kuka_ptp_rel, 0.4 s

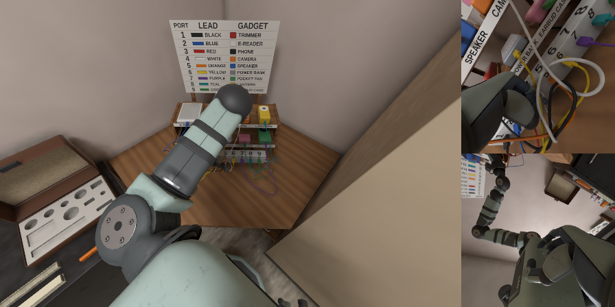R joints -15 49 120 112 18 -69 31, 151 -52 982, 33 26 91, -35 93 -14, 14, tips 15 21 91, 14 58 92, 6 36 62, -9 34 55. L joints 110 4 -28 119 -11 47 22, 424 397 849, 7 3 -100, -85 -52 -8, 0, tips 18 -37 68, 15 -40 104, 5 -37 62, -8 -34 55. Torso joints 783. Base. Head 39 52. Camera 111 48 1510, 48 39 -79, 64 -77 0

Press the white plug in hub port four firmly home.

R: GRIP(14.0)
L: PTP_REL {A1 -0.47, A2 0.39, A3 -0.10, A4 -1.62, A5 -0.04, A6 -1.04, A7 0.04}
